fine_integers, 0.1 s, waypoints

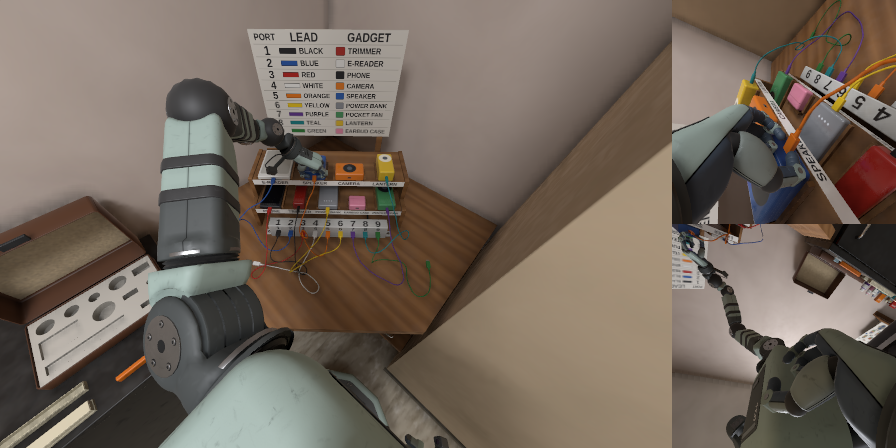R 151 -52 982, 33 26 91, -35 93 -14, 14, tips 15 21 91, 14 58 92, 6 36 62, -9 34 55. L 521 481 1005, 20 14 -97, -59 81 0, 10, tips 15 -23 90, 15 -56 92, 5 -36 62, -8 -35 52. Base. Head 39 52. Camera 110 49 1510, 48 39 -78, 64 -77 0
15114,-5165,98187,-2081,3812,3258,1364,1489,2090,9100,1432,5787,9173,565,3642,6222,-874,3405,5494,52072,48090,100454,-9057,27611,1083,1032,1480,-2307,9027,1466,-5633,9162,486,-3565,6233,-833,-3481,5242,0,0,0,6885,9011

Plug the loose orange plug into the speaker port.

15092,-5217,98197,-2056,3759,3258,1466,1543,2021,9101,1412,5734,9165,564,3686,6184,-873,3397,5440,51608,47741,101688,-9112,27637,1094,1107,1521,-2342,9071,1426,-5623,9150,579,-3716,6688,-834,-3424,5511,-17,13,-1,6879,9009
